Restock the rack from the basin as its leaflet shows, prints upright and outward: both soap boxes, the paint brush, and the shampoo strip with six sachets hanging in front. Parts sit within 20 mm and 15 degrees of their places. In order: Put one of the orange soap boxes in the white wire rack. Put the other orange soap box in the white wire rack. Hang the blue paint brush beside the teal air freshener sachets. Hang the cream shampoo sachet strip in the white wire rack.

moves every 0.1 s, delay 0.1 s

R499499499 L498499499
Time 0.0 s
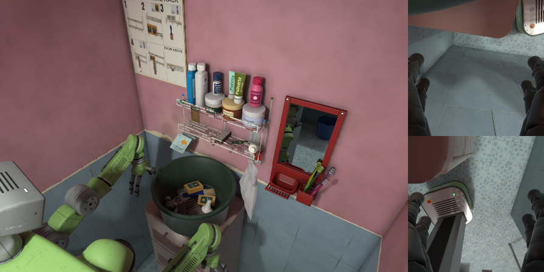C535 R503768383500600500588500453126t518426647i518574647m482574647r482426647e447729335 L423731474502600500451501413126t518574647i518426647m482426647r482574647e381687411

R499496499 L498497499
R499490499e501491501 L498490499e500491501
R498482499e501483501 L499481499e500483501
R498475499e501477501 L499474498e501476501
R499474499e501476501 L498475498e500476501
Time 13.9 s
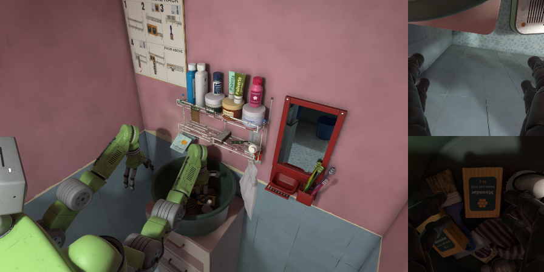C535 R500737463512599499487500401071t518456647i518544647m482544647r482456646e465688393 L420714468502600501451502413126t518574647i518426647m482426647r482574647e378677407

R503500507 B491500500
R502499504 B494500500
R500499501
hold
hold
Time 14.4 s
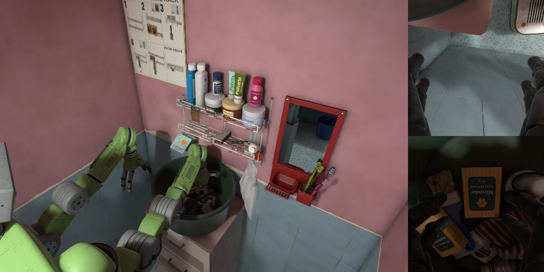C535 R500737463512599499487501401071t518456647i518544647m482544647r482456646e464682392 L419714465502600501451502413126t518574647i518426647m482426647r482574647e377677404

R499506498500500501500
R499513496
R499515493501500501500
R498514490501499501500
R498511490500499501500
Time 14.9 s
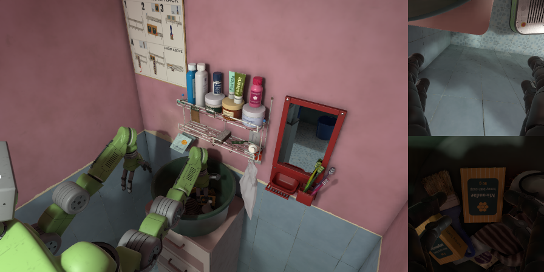C535 R500742463511599499487501401071t518456647i518544647m482544647r482456646e464687390 L419714465502600501451501413126t518574647i518426647m482426647r482574647e376677403

R498508490499500501500
R498504490498500500500
R498503490498500500500
R498502492
R498504493
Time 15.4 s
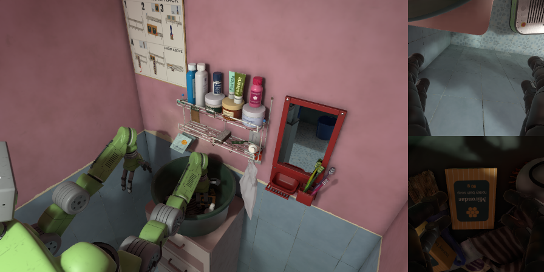C535 R499746459510599497488499401071t518456647i518544647m482544647r482456646e464691388 L419714465502600501451501413126t518574647i518426647m482426647r482574647e376677403

R499505495
R499505497
R499503498
hold
Rm500502500
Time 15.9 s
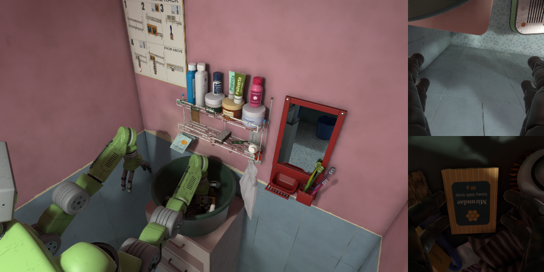C535 R499748458510599497488498401071t518456647i518544647m482543647r482456646e464693388 L419714465502600501451501413126t518574647i518426647m482426647r482574647e376677403

hold
hold
Rm500502500
Rt500502500i500498500m500499500r500502500
Rt500507500i500493500m500493500r500507500
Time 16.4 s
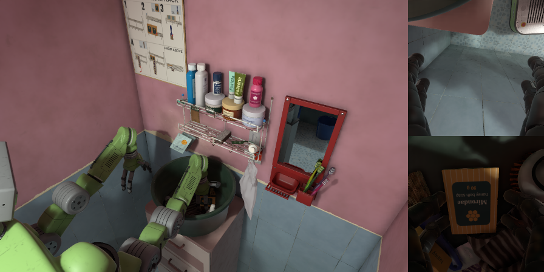C535 R499748458510599497488498401071t518456647i518544647m482543647r482456646e464693388 L419714465502600501451501413126t518574647i518426647m482426647r482574647e376677403

Rt500512500i500488500m500488500r500512500
Rt500505500i500493500m500492500r500508500
Rt500512498i500482497m500482497r500518497
Rt500519495i500472493m500472493r500527493
R499499498t500520495i500472493m500472493r500528493
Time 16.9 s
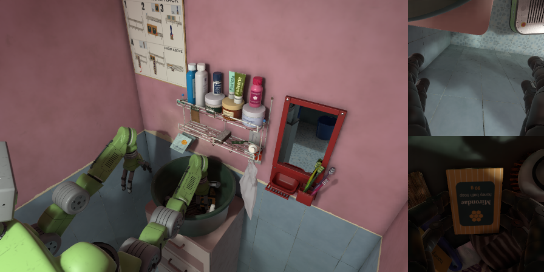C535 R499749458510599497488498401059t518462647i518537647m482537647r482463647e464693388 L419714465502600501451501413126t518574647i518426647m482426647r482574647e376677403

Rm500472493r500528493
Ri500472493
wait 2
R499494498
R499488498
R498478498500501499500
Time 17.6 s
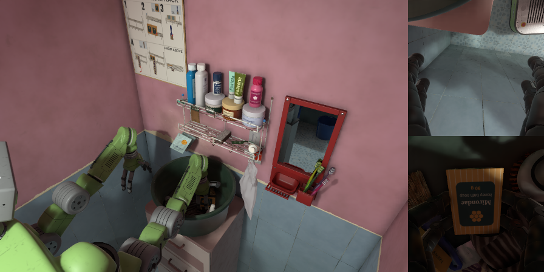C535 R499747458510599497487498401057t518464646i518537647m482537646r482464646e464693388 L419714465502600501451501413126t518574647i518426647m482426647r482574647e376677403

R497470499501502498500
R494459503504507493500
R490453507508513488500
R485446510514520484500
R482443511520526484500
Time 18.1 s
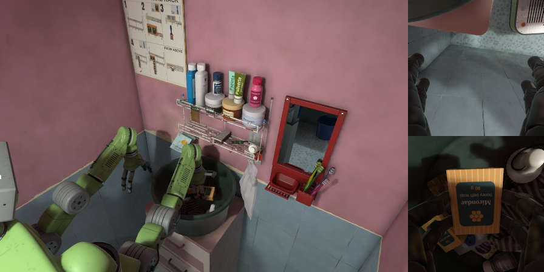C535 R498729460522597503474509404057t518464646i518537647m482537646r482464646e460690388 L419714465502600501451501413126t518574647i518426647m482426647r482574647e376677403

R480441510525529487500
R480441508528530491500
R481442507531530497500
R482443506534530501500
R482443505535528506500e488496502 Le501499502
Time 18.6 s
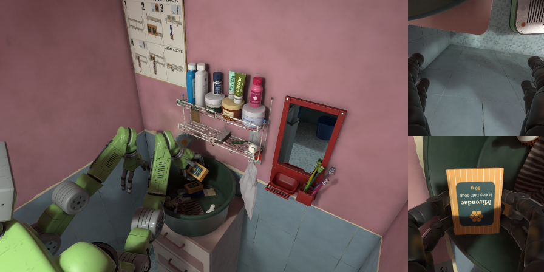C535 R488698467547583530436555446057t518464646i518537647m482537646r482464646e448691386 L419714465502600501451501413126t518574647i518426647m482426647r482574647e377677404

R482443504534526509500
R481443503534524512500
R480443502533523515500
R479444502533521518500
R481444501532520519500
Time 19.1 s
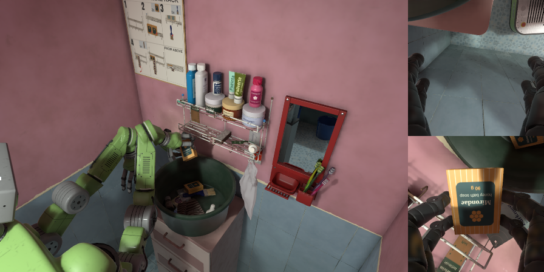C535 R479668470551567554416551517057t518464646i518537647m482537646r482464646e442686387 L419714465502600501451501413126t518574647i518426647m482426647r482574647e376676403

R481447501531518520500
R483450500530515521500
R487462500524511517500
R491473499516507511500
R496487498508503506500
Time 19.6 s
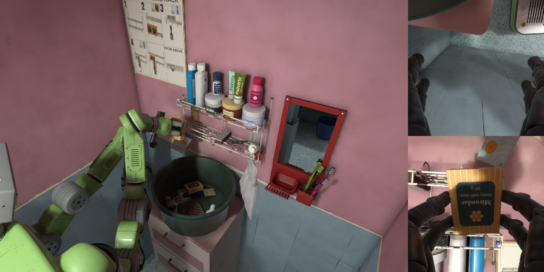C535 R470643471548552570417503555057t518464646i518537647m482537646r482464646e438677388 L419714465502600501451501413126t518574647i518426647m482426647r482574647e376676403

R499495498503501502500
hold
hold
hold
hold
R502500501504500497500
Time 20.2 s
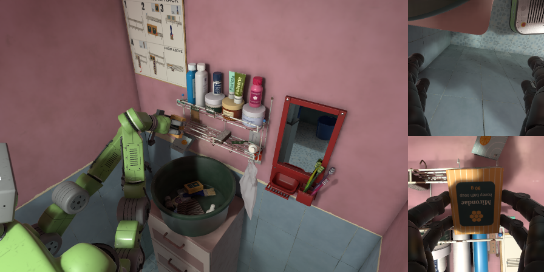C535 R470641472548550572418498557057t518464646i518537647m482537646r482464646e437676388 L419714465502600501451501413126t518574647i518426647m482426647r482574647e376676403

R505501505508500494500
R509503510514500490500
R513502514519500487500
R515503516522500485500
R516503516521500486500
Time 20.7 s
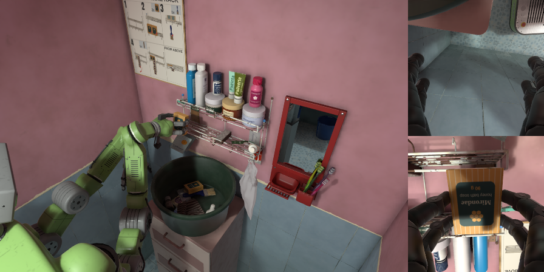C535 R475642478554521581417499556057t518464646i518537647m482537646r482464646e438693385 L419714465502600501451501413126t518574647i518426647m482426647r482574647e376676403

R516502518513500491500
R516501520504501497500
R516500521497501501500
R515503522494500503500
R514505521496499503500
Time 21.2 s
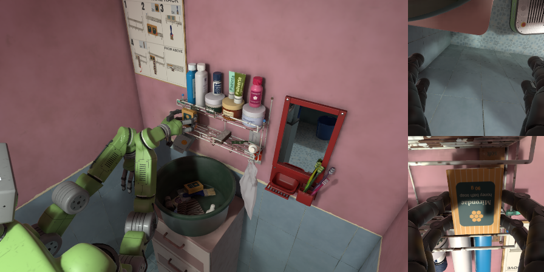C535 R483642488556512582418500557057t518464646i518537647m482537646r482464646e442695386 L419714465502600501451502413126t518574647i518426647m482426647r482574647e376676403

R514509518
R513511516500500501500
R512512514499500501500
R509511510
R505508507
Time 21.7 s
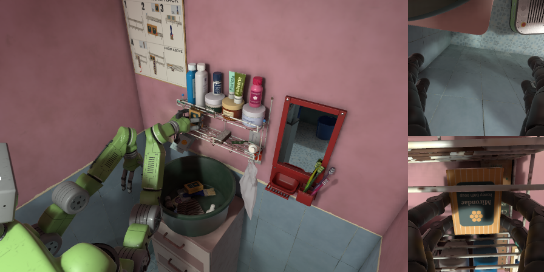C535 R490649499556516581417499557057t518464646i518537647m482537646r482464646e446689390 L419714465502600501451502413126t518574647i518426647m482426647r482574647e376676403

R502507504
R501503501500500500500
hold
hold
hold
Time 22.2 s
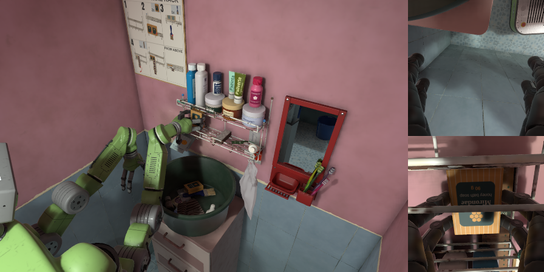C535 R491651500556517581417499556057t518464646i518537647m482537646r482464646e447689390 L419714465502600501451501413126t518574647i518426647m482426647r482574647e376676403

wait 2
Rt500510499i500485498m500485498r500514498
Rt501500500i500499500m500499500r500501500
Rt500499500i500501500m500501500r500499500
Rt500499500i500501500m500501500r500499500
Rt500498500i500502500m500502500r500498500
R500500499t500498500i500502500m500502500r500498500
Rt500493500i500507500m500507500r500493500
Rt500494500i500506500m500505500r500494500
Rt500496500i500504500
